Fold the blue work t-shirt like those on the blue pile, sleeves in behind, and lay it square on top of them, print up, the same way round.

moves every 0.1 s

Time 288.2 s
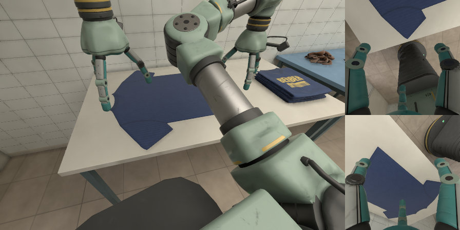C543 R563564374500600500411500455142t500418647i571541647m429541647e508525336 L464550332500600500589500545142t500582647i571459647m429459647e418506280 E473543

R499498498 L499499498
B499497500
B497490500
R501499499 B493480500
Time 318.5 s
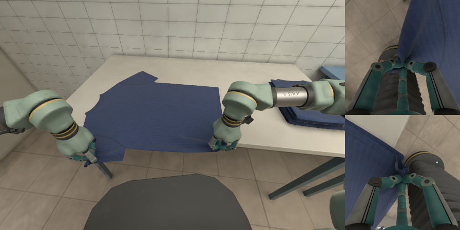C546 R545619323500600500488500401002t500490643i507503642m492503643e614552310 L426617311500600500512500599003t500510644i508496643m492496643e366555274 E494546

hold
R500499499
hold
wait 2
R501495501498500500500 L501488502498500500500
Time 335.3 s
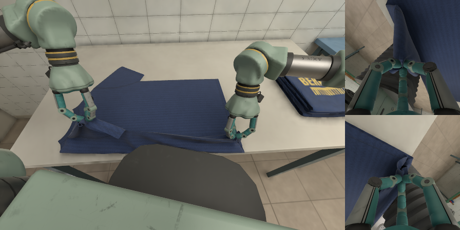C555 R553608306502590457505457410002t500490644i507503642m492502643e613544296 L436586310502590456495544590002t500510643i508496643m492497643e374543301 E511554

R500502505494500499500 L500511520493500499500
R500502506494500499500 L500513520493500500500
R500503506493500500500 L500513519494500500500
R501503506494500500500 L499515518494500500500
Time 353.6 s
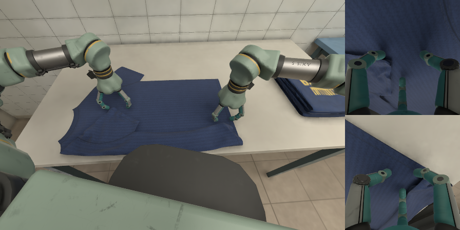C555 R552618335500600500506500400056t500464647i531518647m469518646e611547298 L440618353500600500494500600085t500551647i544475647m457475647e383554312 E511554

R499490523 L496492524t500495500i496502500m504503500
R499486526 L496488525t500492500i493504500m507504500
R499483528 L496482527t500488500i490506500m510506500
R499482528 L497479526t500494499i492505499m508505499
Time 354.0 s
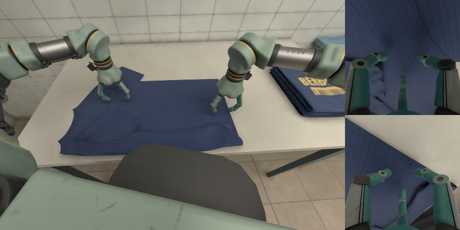C555 R551614344500600500506500400056t500464647i531518647m469518646e606545301 L438615362500600500494500600068t500542647i537479647m464479647e386552315 E511554

R499487519 L498483518i498501500m502501500
R500492509 Lt500495499i496502499m504502499
Lt500486497i486508496m514508496
Lt500498499i496502499m504502499
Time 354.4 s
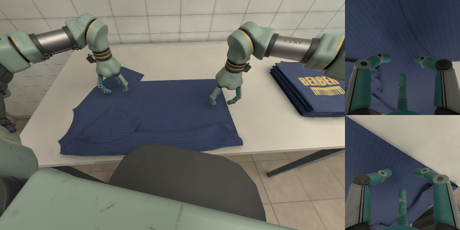C555 R551610350500600500506500400056t500464647i531518647m469518646e603542303 L438611367500600500494500600050t500533646i529483645m472484645e388550317 E511554

Lt500503501i502499501m497498501
hold
hold
L500499499
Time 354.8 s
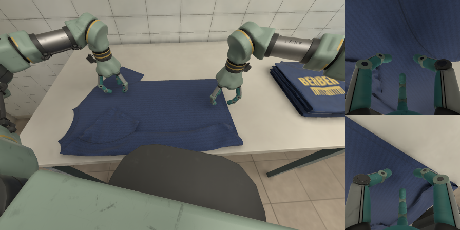C555 R551610350500600500506500400056t500464647i531518647m469518646e603542303 L437611367500600500494500600055t500536646i531482646m469482646e388550317 E511554

R500499499
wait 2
R500500508 L499499510
R500501518 L498500520
R499502525 L497500528
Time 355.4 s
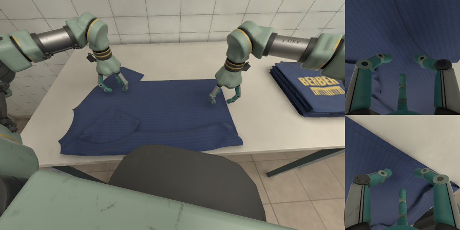C555 R551611353500600500506500400056t500464647i531518647m469518646e601543304 L437611371500600500494500600055t500536646i531482646m469482646e390550318 E511554

R499502526 L497501529
R499501525 L497500529
R500500525 L498500528
R500500525 L498500528
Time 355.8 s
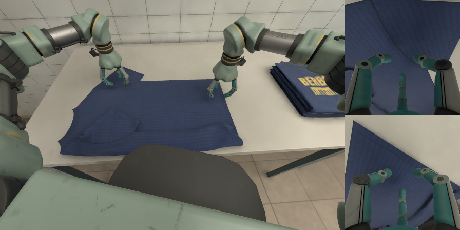C555 R550612362500600499506499400056t500464647i531518647m469518646e595544308 L436612381500600499494501600055t500536646i531482646m469482646e396550322 E511554

R500501525 L497500528
R499502525 L497500529
R499502525 L497500529
R499501525 L497500528
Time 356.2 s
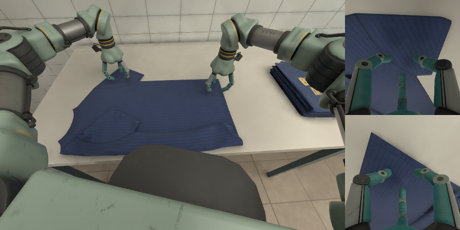C555 R550613372500600499506499400056t500464647i531518647m469518646e586545311 L434613392500600499494501600055t500536646i531482646m469482646e404550328 E511554

R499501525 L497500528
R499501525 L497500528
R499501523 L497500527
R500500515 L499500518
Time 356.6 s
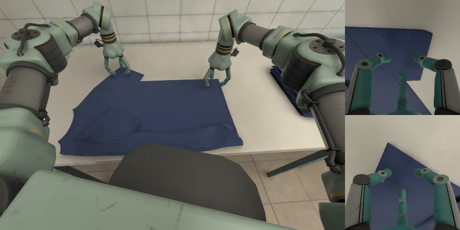C555 R549613381500600499506499400056t500464647i531518647m469518646e574547315 L433613403500600499494501600055t500536646i531482646m469482646e417550333 E511554

R500499506 L500499507
hold
hold
hold
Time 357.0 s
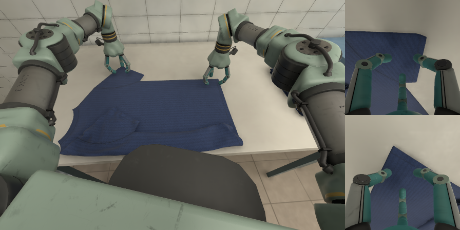C555 R549614383500600500506500400056t500464647i531518647m469518646e571548316 L433614405500600500494500600055t500536646i531482646m469482646e421551335 E511554

hold
hold
R501499497 L501498497
L501498496
hold
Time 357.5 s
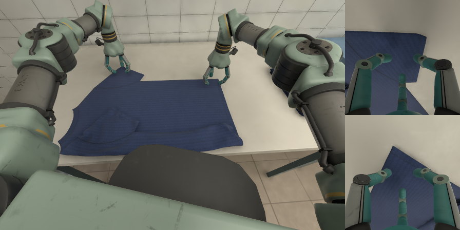C555 R549614383500600500506500400056t500464647i531518647m469518646e571548316 L433614405500600500494500600055t500536646i531482646m469482646e421551335 E511554

R501498497
L501498497
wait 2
R501503497 L501502498
R502507497 L500506500
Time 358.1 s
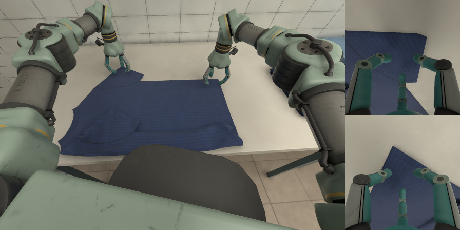C555 R549614383500600500506500400056t500464647i531518647m469518646e571548316 L433614405500600500494500600055t500536646i531482646m469482646e421551335 E511554

R502511497 L500510501
R502511497 L500511501
R502511497 L501511500
R502510497 L500510500
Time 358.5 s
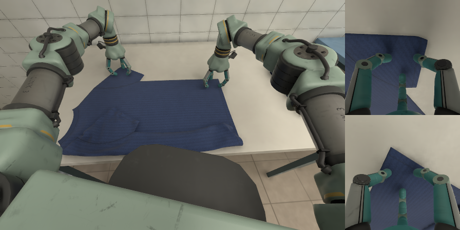C555 R550619383500600500506500400056t500464647i531518647m469518646e572550316 L432619406500600499494501600055t500536646i531482646m469482646e424554335 E511554

R502508497 L501507499
R501506497 L501505498
R501504497 L501503497
R501503497 L501502496
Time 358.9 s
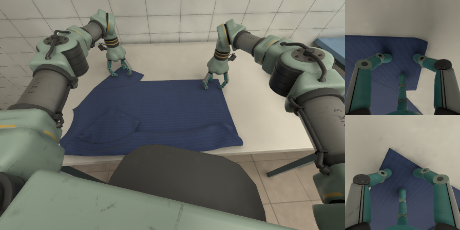C555 R550621383500600500506500400056t500464647i531518646m469518646e572552316 L432620407500600500494500600055t500535646i531482646m469482646e427555336 E511554

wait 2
Li501499501m500500501
hold
Lt500501500
Rt500503500i498499500m502499500 Lt500498500i498501500m502501500
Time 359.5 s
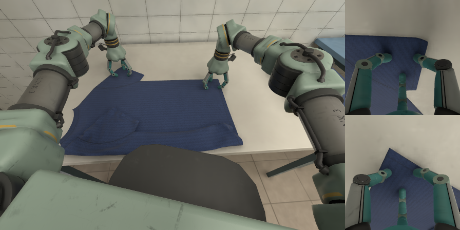C555 R550621383500600500506500400055t500464647i531517646m469517646e572552316 L432620407500600500494500600055t500536646i531483646m469482646e427555337 E511554

Rt500509498i489494497m511494497 Lt500492498i490506497m510506497
Rt500518495i478488492m522488492 L501502496t500483495i479512492m520512492
R501501497t500524490i471484485m529484485 Lt500476491i471516486m529517486
R501500496t500520492i477487488m523487488 L500500495t500480493i477513488m524514488
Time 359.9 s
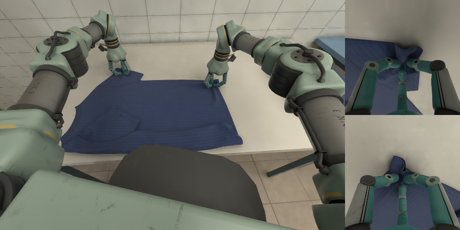C555 R550622383500600500506500400006t500486639i508504637m492504637e572553316 L432622407500600500494500600006t500515640i508495637m492496637e426556336 E511554

Rt500510497i489494496m511494496 Lt500489497i488507495m513507495
R500498496t500501502i497499502m503499502 L500497494t500497501i496502501m503501501
R500498496t500499503i500501503m500501503 L501497494t500500502i500499503m499499503
R500499495t500499502i500501503m500502503 Lt500501502i501499503m499498503
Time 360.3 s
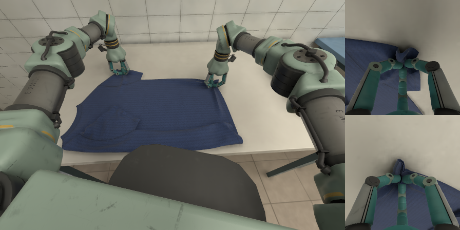C555 R550622382500600500506500400006t500486642i509504641m491504640e573552316 L432621406500600500494500600005t500514642i508496640m492496640e424555336 E511554

R501499495t500498502i503503503m498503503 L501499495t500501501i503498503m496497503
Rt500496502i506504504m495504504 L501499495t500502502i506496505m494496505
R501499496t500494503i508505504m492505504 L501499494t500506503i508495505m492495505
R501499496t500497503i504503504m496502504 Lt500503503i505497504m496498504
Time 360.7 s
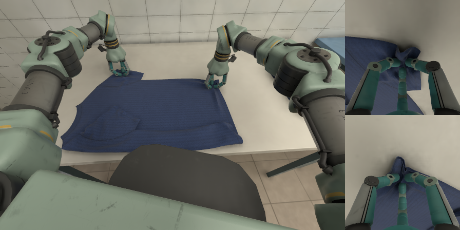C555 R550621381500600500506500400016t500483645i513507644m486508645e574552315 L432621405500600500494500600015t500517645i513493645m487492645e422555335 E511554

R501500495t500503499i496498498m505497498 L501500495t500498501i500500501m500500501
Rt500513494i485491491m516491491 Lt500492498i493504497m507504497
Rt500517491i479488486m521488486 L501501496t500488495i488507493m512507493
Rt500511495i486493492m514493491 Lt500493498i492505496m508504496
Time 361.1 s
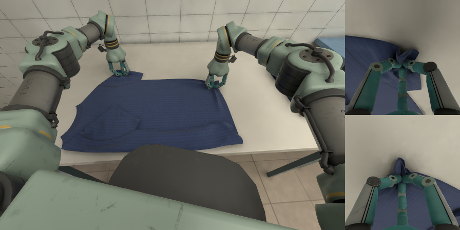C555 R550622381500600500506500400003t500489643i508504642m492504642e575552315 L432621405500600500494500600004t500510644i508495643m491495643e421555335 E511554

Rt500507497i489495495m511495494 Lt500498500i498502499m502501499
Rt500509496i487494493m513493493 Lt500497500i497502499m503502499
R501499497t500515492i481490487m520489487 L501500496t500492497i490506495m509505495
Rt500516491i480489485m521489485 Lt500488494i486508491m514508491
R501499496t500517490i479489485m522489484 L501500496t500482489i479513484m521512484
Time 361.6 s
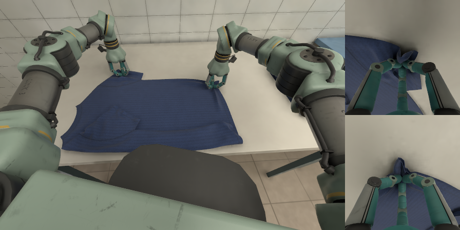C555 R550621381500600500506500400003t500489644i508504643m492504643e576552315 L433621404500600500494500600003t500509644i508495644m492495644e420555335 E511554

L501500496i478513483m522513483
hold
Lt500482489
R500500498m522488484 L500500497
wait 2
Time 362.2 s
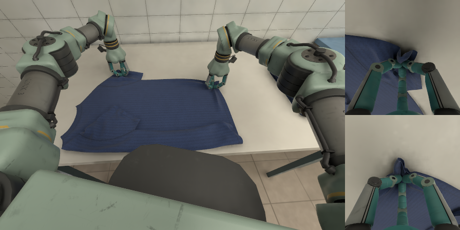C555 R550621380500600500506500400003t500489644i508504643m492504643e576552315 L432621404500600500494500600002t500509644i507495643m492495643e420555334 E511554

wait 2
R500497498 L501496497
R501494497 L501493496
R501492497502500500500 L501488494501500500500
R501490495504500501500 L501484491502500500500
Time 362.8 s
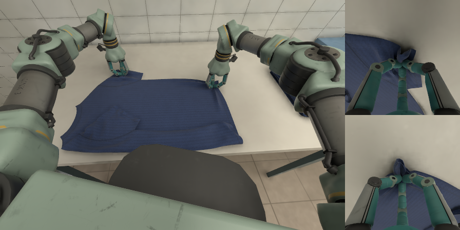C555 R550620380500600501506501400003t500489644i508503643m492504643e577551314 L433619403500600500494500600002t500509644i507495643m492495643e418554334 E511554

R501490494505500501500 L501480488503500500500
R502489493506500501500 L501479486503500500500
R501491493506500500500 L502479483503500500500
R501491493506500500500 L502480482
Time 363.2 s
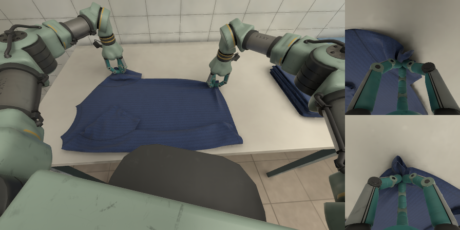C555 R550617378500600508506508400003t500489644i508503643m492504643e584548312 L433612399500600504494496600002t500509644i507495643m492495643e409550330 E511554

L501486486502500500500
R501496497
R500499498500500501500 L501497498
hold
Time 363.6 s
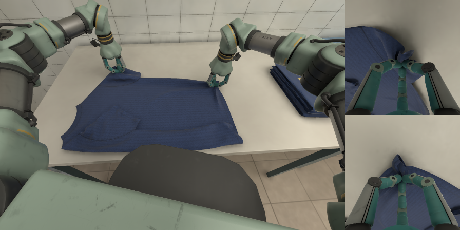C555 R550616378500599510506510401003t500489644i508503643m492504643e587548311 L433610397500600506494494600002t500509644i507495643m492495643e405548328 E511554

hold
hold
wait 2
L500498499
hold
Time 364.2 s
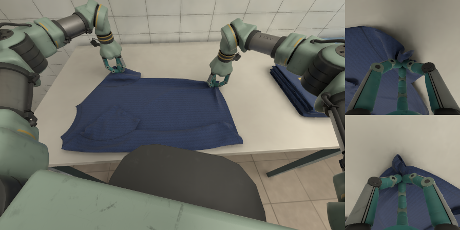C555 R550616378499599510506510401003t500489644i508503643m492504643e587548311 L433610397500600505494495600002t500509644i507495643m492495643e405548328 E511554

hold
hold
hold
hold
hold
hold
L501498498
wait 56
R501496496503500500500 L501490490502500500500
R501494493506500500500 L502483481504500501500
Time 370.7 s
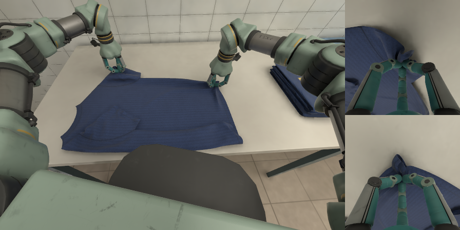C555 R550616377499599511506511401003t500489644i508503643m492503643e588548311 L433609396500600506494494600002t500509644i507495643m492495643e405548327 E511554

R502492490508500500500 L502477473505500501500
R502492489509500500500 L502477470506500501500
R502493489509500501500 L502478470506500500500
R501494489509500501500 L502481470507500500500
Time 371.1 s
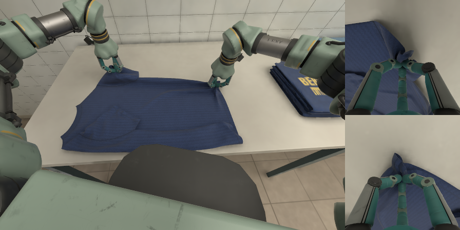C555 R550614375499598521506521402003t500489644i508503643m492503643e595547308 L433602387499599513494487599002t500509644i507495643m492495643e394545321 E511554

R501495488508500501500 L503484469507500500500
R501496488508500501500 L503487468508500500500
R501497488508500501500 L503491467508500500500
R501498488508500501500 L502496468508500500500
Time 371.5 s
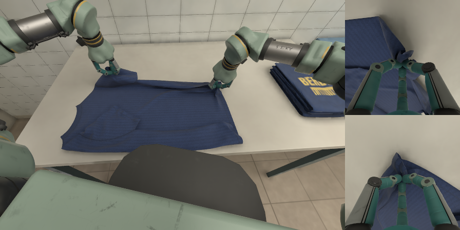C555 R550612371498595531506531405003t500489644i508503643m492503643e602547304 L434597377499597523494477597002t500509644i507495643m492495643e385544313 E511554

R502498488508500500500 L502501471508500501500
R501499489508500500500 L502503475507500501500
R501499492 L502502484505500500500
R501500495503500501500
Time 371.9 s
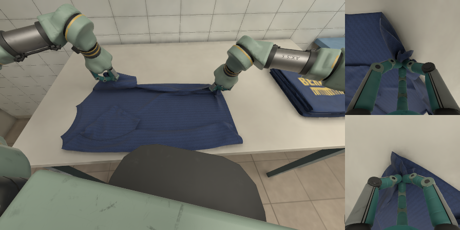C555 R551612368498592540505540408003t500489644i508503643m492503643e607548301 L435598368498595532494468595002t500509644i507495643m492495643e379546308 E511554

R501499498
L501499499
hold
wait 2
R500498499
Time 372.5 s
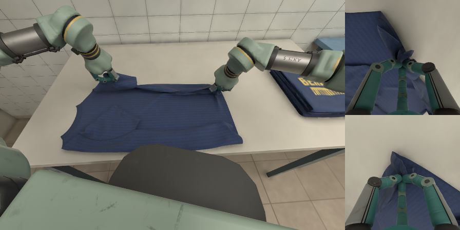C555 R551612368497591540505541409003t500489644i508503643m492503643e607548301 L435598368498595532494468594002t500509644i507495643m492495643e379546307 E511554

R500498500
hold
hold
hold
hold
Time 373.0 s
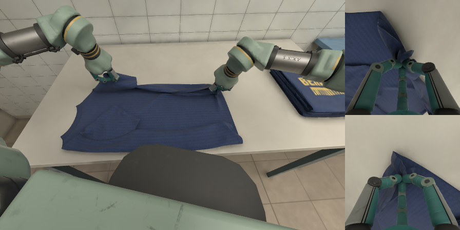C555 R550612368497591540505541409003t500489644i508503643m492503643e607548301 L435598368498595532494468594002t500509644i507495643m492495643e379546307 E511554

hold
hold
hold
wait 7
R501498494501500500500 L501503491502500501500
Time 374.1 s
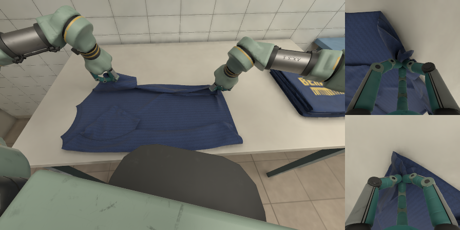C555 R551612368497591540505541409003t500489644i508503643m492503643e607548301 L435598368498595532494468594002t500509644i507495643m492495643e379546307 E511554

R501498489502500500500 L501507483504500501500
R501499484503500500500 L501511476505500501500
R501500484503500500500 L501511475504500500500
R502501484 L502512476503500500500
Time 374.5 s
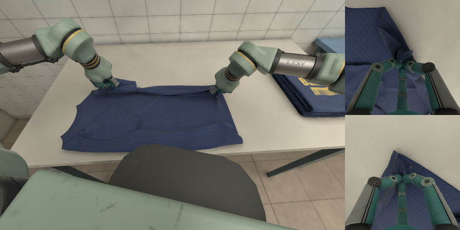C555 R551612364497590543505543410003t500489644i508503643m492503643e610548299 L435602362497593537494463593002t500509644i507495643m492495643e376548304 E511554

R502501485 L502513477503500500500
R502501485 L503512477
R502501485 L502512477502500500500
R501501485 L502511477
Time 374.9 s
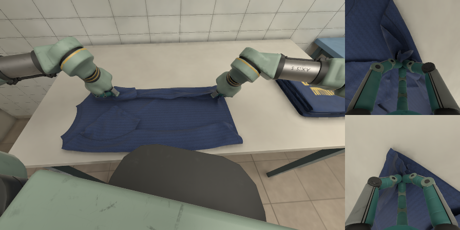C555 R551613359498590544505544410003t500489644i508503643m492503643e612548297 L435607354497592540494460592002t500509644i507495643m492495643e373551300 E511554

R501501486 L502511479501500500500
R501501490 L501507485
hold
R501499498
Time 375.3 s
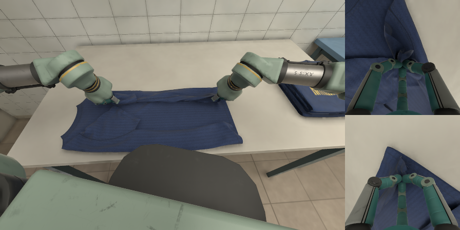C555 R551614356498590544505544410003t500489644i508503643m492503643e614549296 L436610349498591540494459591002t500509644i507495643m492495643e372552299 E511554

hold
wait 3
L501499500
hold
hold
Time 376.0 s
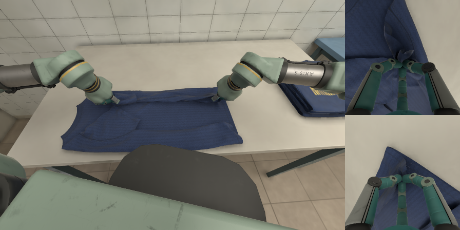C555 R551613356498590544505544410003t500489644i508503643m492503643e613549296 L436610349498592540494460591002t500509644i507495643m492495643e372552299 E511554

hold
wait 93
R501500493 L501500494
R501501487 L501502489498500500500
R502502482 L501503485496500500500
